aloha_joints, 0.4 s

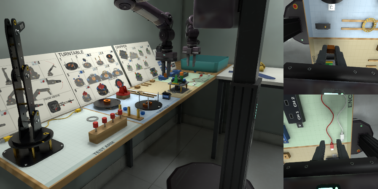R joints 88 84 -122 128 -63 -20 40, 287 -323 130, 0 0 -100, -100 1 0, 29. L joints 83 17 -112 116 -71 -17 94, 295 29 131, 0 0 -100, 100 -8 0, 19. Torso joints 831. Base. Camera -246 1094 387, 53 -79 -30, -84 -55 -1
[1.449, 0.288, -1.963, 2.032, -1.234, -0.296, 1.641, 0.17, 1.541, 1.463, -2.122, 2.234, -1.092, -0.353, 0.700, 0.26, 0.831, 0.000, 0.000, 0.000]

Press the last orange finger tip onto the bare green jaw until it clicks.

[1.466, -0.033, -1.939, 1.831, -1.242, -0.199, 1.830, 0.00, 1.541, 1.461, -2.121, 2.236, -1.093, -0.353, 0.704, 0.26, 0.831, 0.000, 0.000, 0.000]
